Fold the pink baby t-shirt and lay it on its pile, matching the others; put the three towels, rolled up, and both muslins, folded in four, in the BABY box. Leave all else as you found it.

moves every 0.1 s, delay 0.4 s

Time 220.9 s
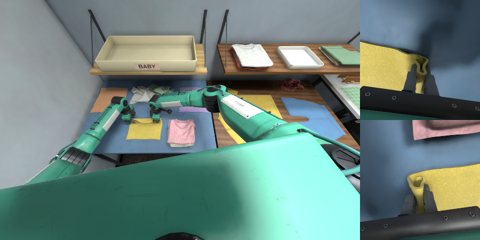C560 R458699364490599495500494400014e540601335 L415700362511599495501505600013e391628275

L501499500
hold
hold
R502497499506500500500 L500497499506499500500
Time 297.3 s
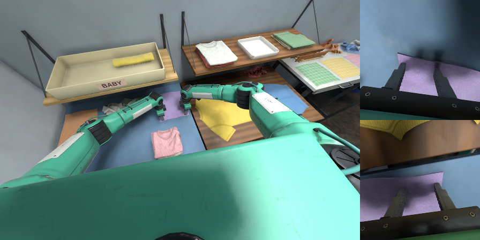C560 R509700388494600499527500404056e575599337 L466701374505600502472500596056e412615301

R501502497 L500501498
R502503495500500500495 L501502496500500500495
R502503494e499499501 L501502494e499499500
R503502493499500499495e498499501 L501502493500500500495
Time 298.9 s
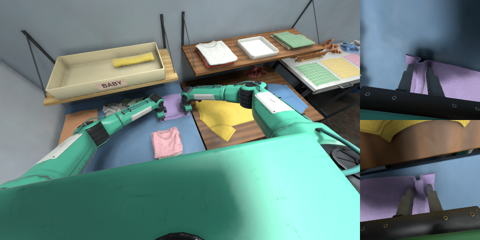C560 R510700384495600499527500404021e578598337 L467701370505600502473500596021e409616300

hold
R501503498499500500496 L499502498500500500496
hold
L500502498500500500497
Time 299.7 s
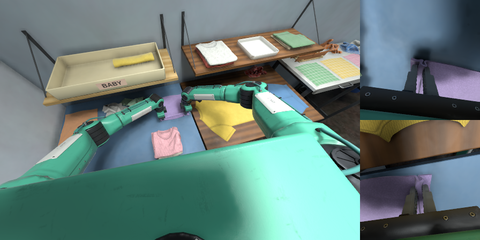C560 R510700384494600498527500404012e578598337 L467701370506600501473500596011e409616300

R504481489511501503500 L502481488512500503500
R504475488513500503497 L502474488513500504497
R503469488514500504500 L502469488514499504500
R502463490513501504500e525485496 L501464489513499504500
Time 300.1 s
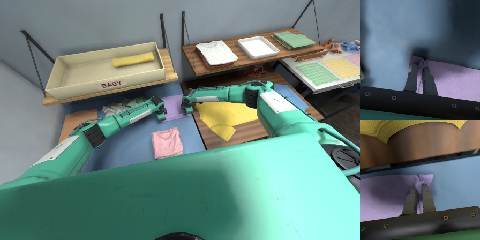C560 R511698381492599507527509404010e584596336 L468699366502599510473491596010e406616297

R500460491512501504500e521485497 L500461491511500503500
R499460493509500503500 L498460493508500502497
R497461495506500501500 L496461494506500502504e488486504
R495462495504500500500 L494462495504500502500
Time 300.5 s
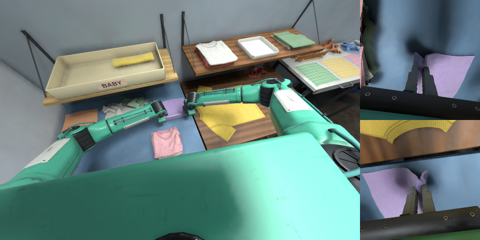C560 R513686376487595527525529408010e596592335 L469688362497595530473471592010e397615294

R493464495503500501497 L492464495503500502500
R491467495 L490467494502500501500
R489471495501500500500 L488471494
R484476494 L484476494
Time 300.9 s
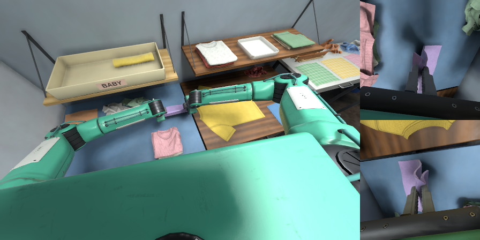C560 R511669374484591538524541412009e604585334 L468670359494591541474459587008e390611293

R480480493500500499497 L479480493
R474482492500500499504e478494512 L473482492
R470484491e473495513 L469485490
R467488490 L466488489
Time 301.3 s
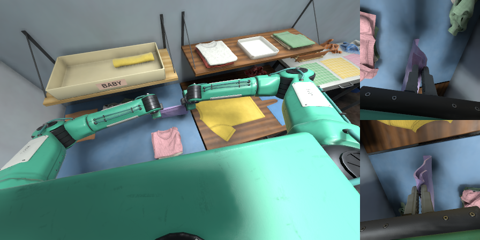C560 R507656372483590541523544413006e605580335 L464657357493590543475457586008e384606293

R466492489 L465492489
R467496489 L466496489
R468499489 L467499489
R467500489 L466500489e477487476
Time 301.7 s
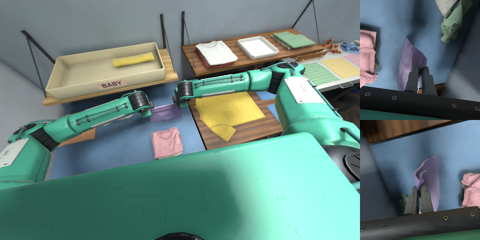C560 R495648369483590541524544413006e596578340 L452650354493590543475457586008e374600288

R466500489 L465499489e477485475
R466499488 L464499488e478486473
R465499488 L464500487e479487471
R465500488 L464499487e481486471
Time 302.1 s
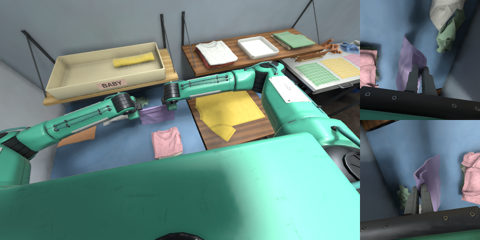C560 R481647364483590541524544413006e583580343 L437648350493590543474457586008e363596278

R466500487 L464499488e482485471
R467499487500500500500 L465500488e484484472
R468499488499500500500 L466500487499500500500
R469500488 L467499487
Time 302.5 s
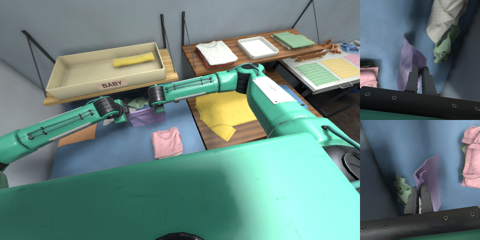C560 R465647359483590540524543413006e568582345 L422648345493590543474457586008e353590266

R470500487e467501495 L469499486
R472500484499500499500 L470500484498500500500
R473500480497500499500 L471500480497500500500
R475500475496500499500 L473499474496500500500
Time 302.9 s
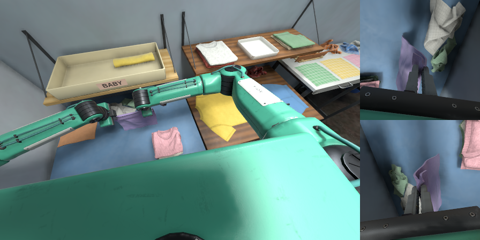C560 R450647354483590540524543413006e552584344 L406648340494590542474457587008e346583253

R477499470495500499500 L476499470495500499500
R483499468494500498500 L482500468493500498500
R490499467493500498500 L488500466493500498500
R497500465492500498500 L495500465492500499500
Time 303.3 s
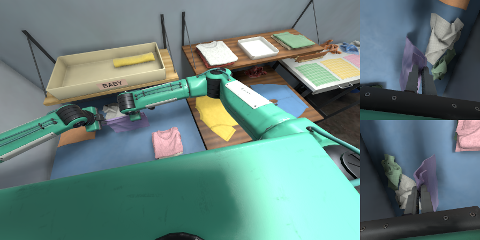C560 R437647347484592537524540411005e538585342 L394649332494592540474460588008e342576241

R503500463492500498500e492505495 L501500463492500499500
R507500460491499497500 L506500459491500498500
R509499460491499497500 L508500459490500498500
R508499473494500498500 L506500473493500498500
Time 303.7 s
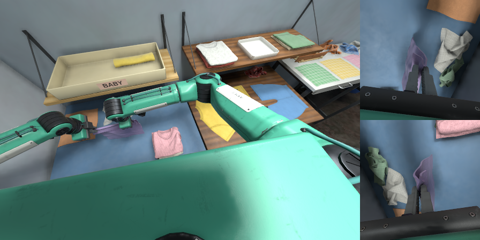C560 R430647333486595528525531408005e529587338 L386649319497595531473469591008e340568229

hold
hold
hold
L500499499500500501500
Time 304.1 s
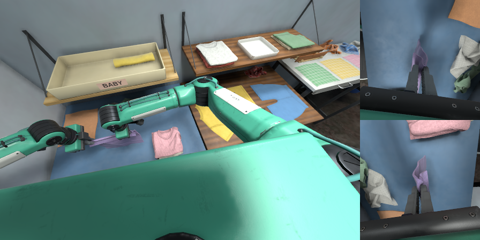C560 R432647317489598517527519406005e526590336 L388648302500598519472482594008e339562221

hold
hold
hold
hold
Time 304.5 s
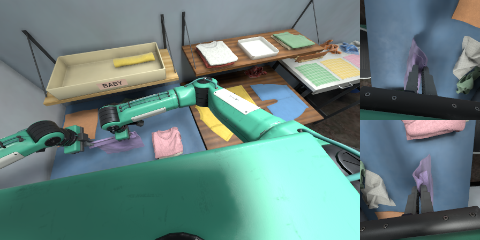C560 R432647316490598516526518405005e526591336 L389649302501598518472483595008e339561220

hold
hold
hold
hold
